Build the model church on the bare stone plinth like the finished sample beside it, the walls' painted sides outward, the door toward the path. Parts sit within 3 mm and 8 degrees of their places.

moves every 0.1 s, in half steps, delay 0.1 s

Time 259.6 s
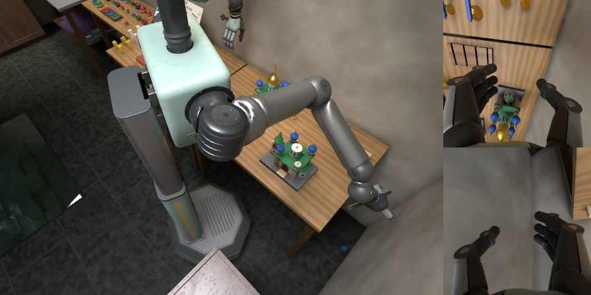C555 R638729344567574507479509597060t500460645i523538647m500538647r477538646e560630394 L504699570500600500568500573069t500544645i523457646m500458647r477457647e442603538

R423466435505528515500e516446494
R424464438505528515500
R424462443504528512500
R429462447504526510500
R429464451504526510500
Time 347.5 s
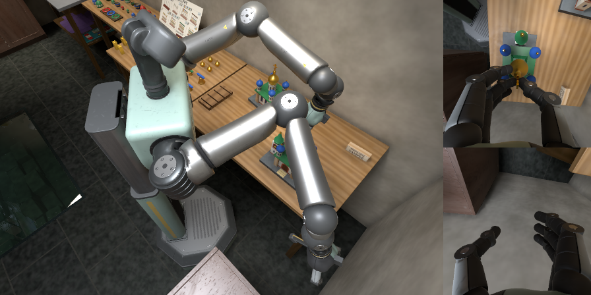C555 R568712288528594482553501585059t500461645i523538646m500538647r477538647e535620369 L568689406488599508572503570000t500510645i523484646m500493645r477484646e515599443

hold
L498498504
L500498504
hold
hold
hold
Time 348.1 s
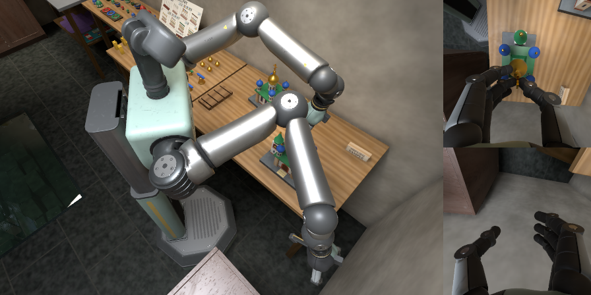C555 R568712288528594482553501585059t500461645i523538646m500538647r477538647e535620369 L569689407488599508572503570000t500510645i523484646m500493645r477484646e515599443

L496502500502502496500
L496506500504502495500
L497508503
L497510503
L497510503
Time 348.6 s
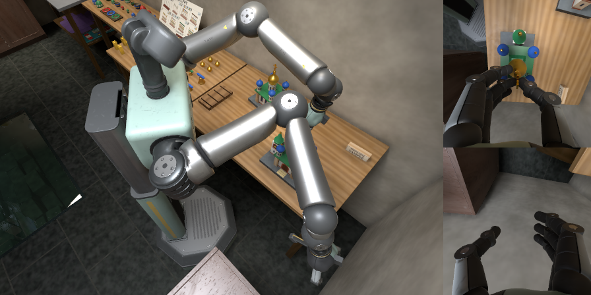C555 R568712288528594482553501585059t500461645i523538646m500538647r477538647e535620369 L568690407490599510572500569000t500510645i523484646m500493645r477484646e515599443

L497510503
L497510501
L497508501
hold
hold
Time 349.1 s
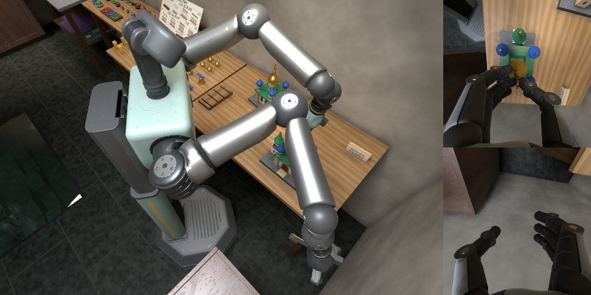C555 R568712288528594482553501585059t500461645i523538646m500538647r477538647e535620369 L569693407490599510572500569000t500510645i523484646m500493645r477484646e516601443

hold
Lt500499500m500501500
Lt500499500m500501500
Lt500501500i500499500m500499500r500499500
hold
Lt500501499i500498500m500499499r500498500
Lt500502500i500498500r500498500
